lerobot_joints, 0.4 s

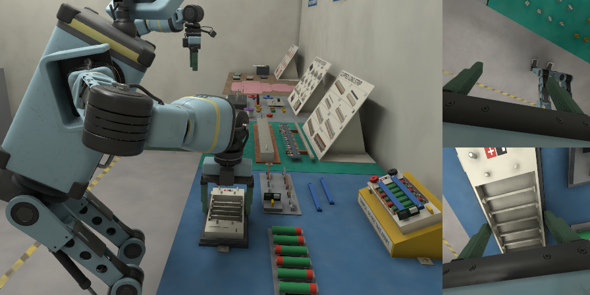R joints 129 80 -114 130 82 -78 -27, 368 -365 831, -1 0 -100, 97 -23 -1, 92. L joints 34 106 16 115 114 -101 29, 365 446 1071, 0 0 -100, 0 -100 0, 110. Torso joints 375. Base. Camera 220 -1155 1257, 16 93 -32, 99 -16 2
{"right_j1.pos": 129.1, "right_j2.pos": 80.3, "right_j3.pos": -114.0, "right_j4.pos": 129.8, "right_j5.pos": 82.2, "right_j6.pos": -78.2, "right_j7.pos": -27.0, "right_grip.pos": 84, "left_j1.pos": 33.8, "left_j2.pos": 106.3, "left_j3.pos": 16.3, "left_j4.pos": 115.3, "left_j5.pos": 114.0, "left_j6.pos": -101.0, "left_j7.pos": 29.4, "left_grip.pos": 100, "t1.pos": 374.6, "forward.pos": 0.0, "left.pos": 0.0, "turn_left.pos": 0.0}

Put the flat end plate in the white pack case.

{"right_j1.pos": 131.1, "right_j2.pos": 71.3, "right_j3.pos": -109.1, "right_j4.pos": 126.1, "right_j5.pos": 88.5, "right_j6.pos": -81.5, "right_j7.pos": -22.6, "right_grip.pos": 48, "left_j1.pos": 33.7, "left_j2.pos": 106.4, "left_j3.pos": 16.3, "left_j4.pos": 115.2, "left_j5.pos": 114.0, "left_j6.pos": -101.0, "left_j7.pos": 29.3, "left_grip.pos": 100, "t1.pos": 374.6, "forward.pos": 0.0, "left.pos": -0.2, "turn_left.pos": 0.0}
